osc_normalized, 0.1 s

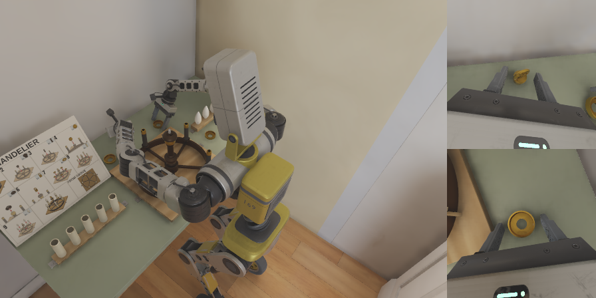R 621 -169 18, 9 47 -88, 98 -17 1, 76. L 719 11 37, 70 -25 -67, -34 -94 0, 55. Base. Camera -285 627 1147, 36 -57 -74, -79 -61 8

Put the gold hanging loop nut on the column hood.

[0.000, 0.000, 0.000, 0.000, 0.000, 0.000, -0.38, -0.003, -0.004, -0.043, 0.000, 0.000, 0.000, 0.00, 0.000, 0.000, 0.000]
